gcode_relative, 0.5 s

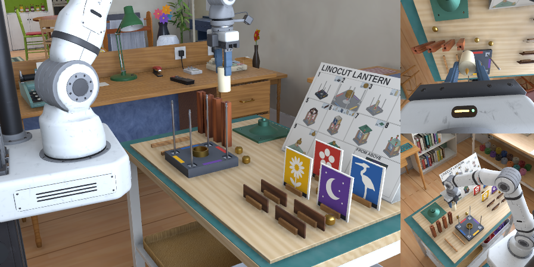R 539 196 1087, 1 0 -100, 13 -99 0, 38. Base. Camera -30 -1060 1368, 34 88 -33, 93 -37 -3

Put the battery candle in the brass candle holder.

G91 G1 X-95.5 Y-56.0 Z-12.7 A-0.1 B0.1 C-1.2 S32.1
